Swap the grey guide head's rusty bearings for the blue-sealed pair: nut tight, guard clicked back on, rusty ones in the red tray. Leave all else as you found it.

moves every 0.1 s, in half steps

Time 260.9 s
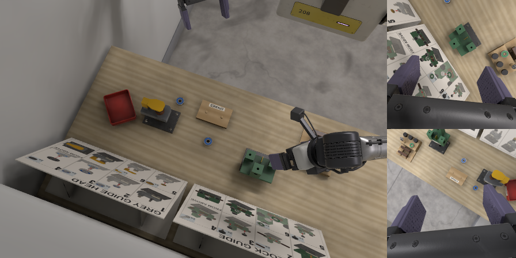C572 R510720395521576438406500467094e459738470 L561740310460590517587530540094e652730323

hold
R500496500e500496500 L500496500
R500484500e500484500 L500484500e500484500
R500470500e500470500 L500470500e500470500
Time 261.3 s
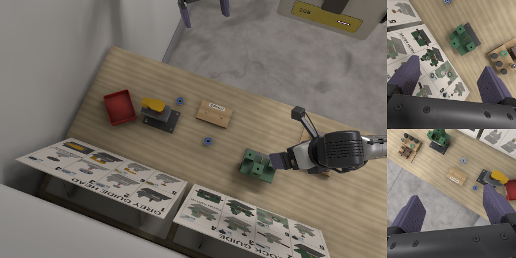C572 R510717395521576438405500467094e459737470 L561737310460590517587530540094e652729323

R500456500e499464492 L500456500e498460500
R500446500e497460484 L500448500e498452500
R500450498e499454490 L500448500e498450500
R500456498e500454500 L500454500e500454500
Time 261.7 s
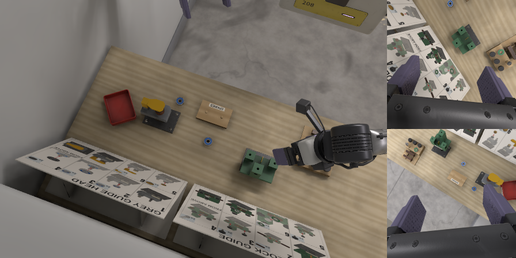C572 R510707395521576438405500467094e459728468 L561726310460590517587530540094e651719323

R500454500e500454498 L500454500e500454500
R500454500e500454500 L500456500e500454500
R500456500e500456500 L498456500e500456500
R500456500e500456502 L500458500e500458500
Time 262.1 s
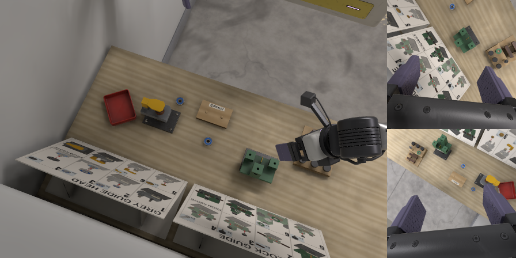C572 R510697395521576439405500467094e459718468 L561716310460590517587530540094e651709323

R500462500e501456508 L500462500e502460500
R500474500e503458522 L500474500e504468498
hold
L500498500
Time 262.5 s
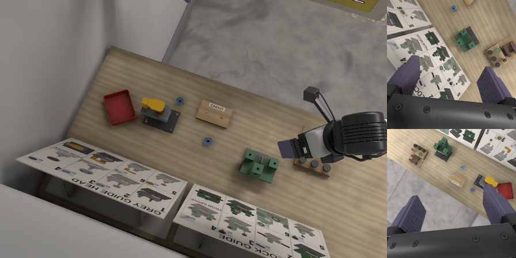C572 R510692395521576438406499467094e460710471 L561712310460590517587530540094e652702323

hold
hold
R500498500
R498500496500502500460
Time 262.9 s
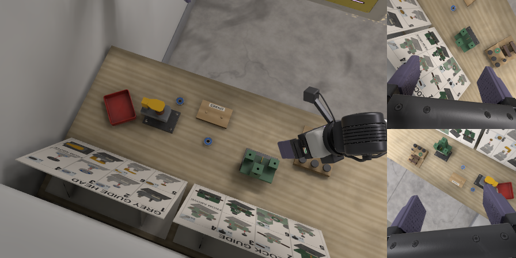C572 R510692395521576438405500467094e459710471 L561712310460590517587530540094e652702323

R492506469494514502460
R484516439490526503460
R481528427488534505500
R479538425486536507460
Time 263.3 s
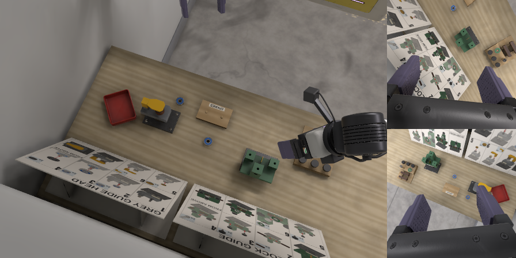C572 R506697382506572431401495487071e459713462 L561712310460590517587530540094e652702323

R477552426486536507463
R474564428486536505500
R474574434488534503500
R476584438490532501500
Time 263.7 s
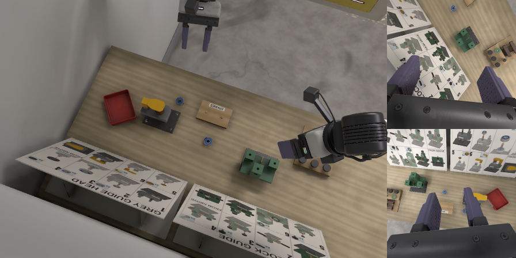C572 R501711367485565425401492513038e459721454 L561712310460590517587530540094e652702323

R478590442492528500500
R479594447494524498500
R481596453496520498500
R481598457496518498500
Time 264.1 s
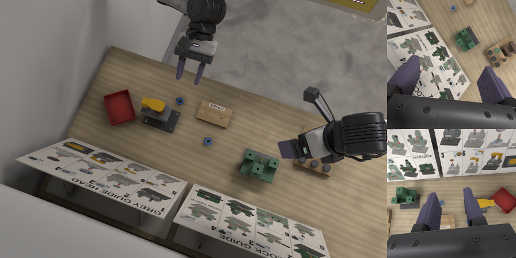C572 R497731356474562426405495530038e462733450 L561712310460590517587530540094e652702323

R482600461496518496500
R482602463496518496500e516550495
R482604465496516498500
R482602467498516498500
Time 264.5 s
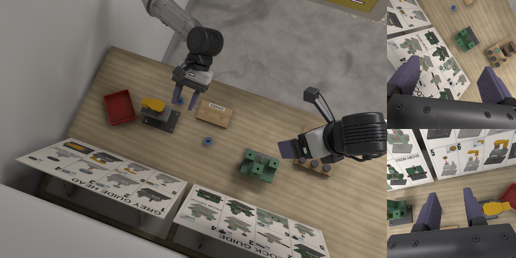C572 R493753348466561429409498542038e466744448 L561712310460590517587530540094e652702323

R484596471498514498500
R487582477498512498500
R493550488
R496518496
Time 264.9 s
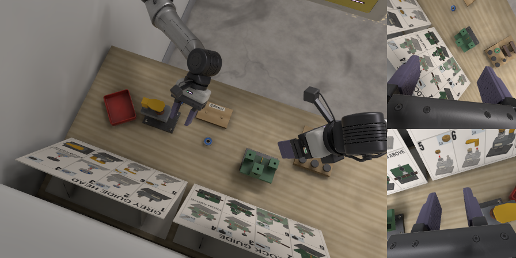C572 R491767344462561431412500548038e470753447 L561712310461590517587530540094e652702323

hold
hold
hold
hold
L494502496496500502500
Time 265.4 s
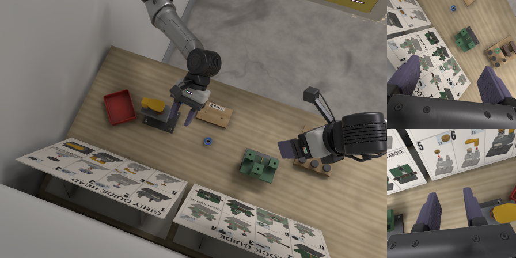C572 R491767344462561431412500548038e470753447 L561712310460590517587530540094e651702323

L489506491492502505500
L483510487488502507500
L477512481481504509500
L471512476475506512500
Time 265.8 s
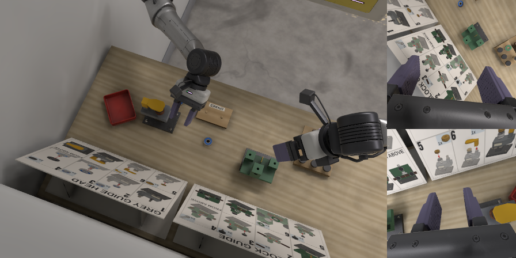C572 R491767344462561431412500548038e470753447 L558713308457590511586537536094e651703323

L468514472471506514500
L464514468467508516500
L460512465461512518500
L456510463455514519500
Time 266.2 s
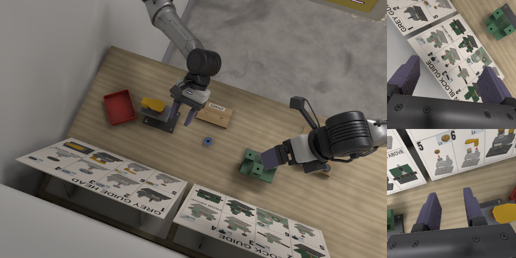C572 R491767344462561431412500548038e470753447 L550717301446584491582554517094e649706323

L452508465449516519500e492512500
L450502467443520518500e494512500
L448496471437524518500e492512500
L445494477433528518500
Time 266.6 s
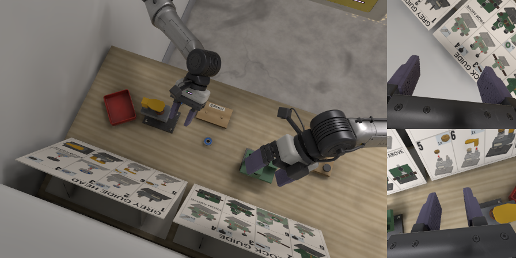C572 R491768344462561431412500548038e470753447 L539718293433567469574565480094e647709324

L445484487427532517500
R500498500 L444480499421534517500
L447476509417534515500
L453474519415534511500
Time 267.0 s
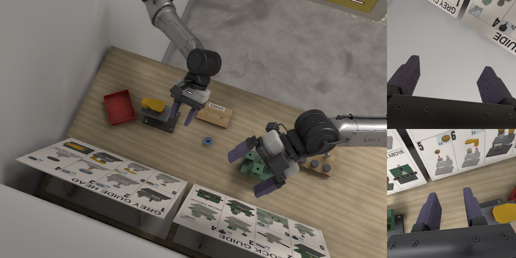C572 R491767344462561431412500548038e470753447 L528714292419540458558550436094e644713324

L461472522415530509500
L469472522415526507500
L477474521418522503500
L481476521418520501500
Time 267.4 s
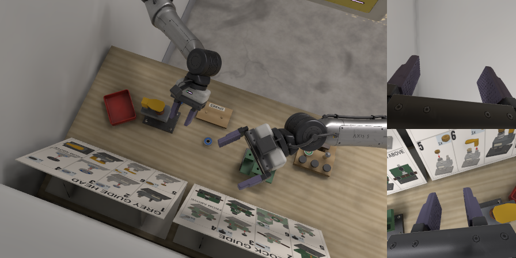C572 R491767344462561431412500548038e470753447 L520707297408506462537493408094e643717325

L484480525418518501500e496518504
L486490533416518499500e496514502
L486498539416518495500
L485508541416518493500
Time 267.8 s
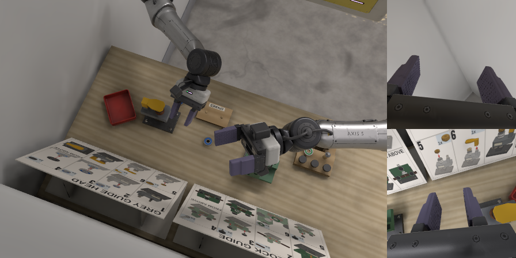C572 R491768344462561431412500548038e470754447 L516705304403489478524438426094e642720325

L487516543416518491500
L489530545417518489500
L491540544417520487500
L494550540419520485500e496514504
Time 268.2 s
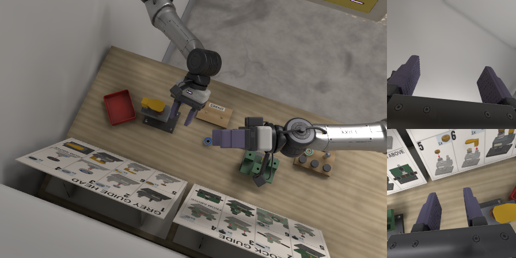C572 R491767344462561431412500548038e470753447 L514711314400490499510404476094e640723326

L496556536421518483500e496514504
L496562532425518481500e496518506
L499568524427518481500e494512504
L503570516429516480500e496514504
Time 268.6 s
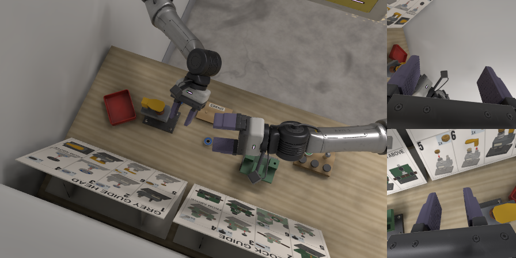C572 R491767344462561431412500548038e470753447 L513724320401508514497405532094e639726327

L505570510431516480500e496514504
L506570504437516478500e496508504
L508568497439514478500e494506502
L513562491443512478500e498508502
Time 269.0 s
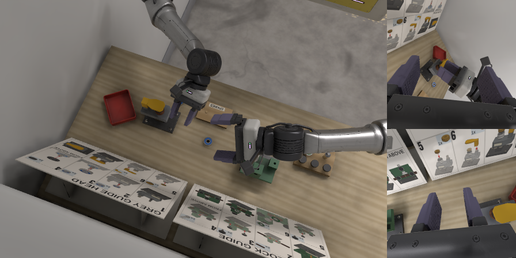C572 R491767344462561431412500548038e470753447 L514738322405528516491429569094e638728328

L515560487447512477500e498508502
L513554485453510479500e496510504
L513550481457510481500e496506502
L513544481461508482500e498504502
